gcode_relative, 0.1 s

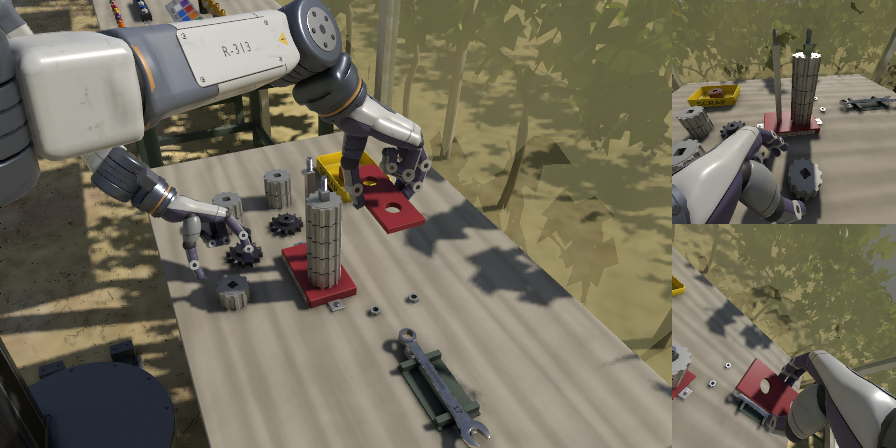R 551 -392 303, 0 -14 -99, 100 0 0, 45, tips 15 16 124, 24 76 125, 6 76 125, -10 43 56, -22 41 51. L 379 -163 57, 10 -57 -82, -98 -18 0, 72, tips 14 -3 125, 23 -91 126, 6 -90 126, -10 -40 66, -21 -39 60. Base. Camera 274 -877 677, 32 73 -61, 92 -40 1

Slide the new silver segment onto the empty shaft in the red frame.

T1 G91 G1 X0.0 Y0.0 Z0.0 A0.0 B0.0 C0.0 S29.7
T2 G91 G1 X1.6 Y-7.0 Z-6.9
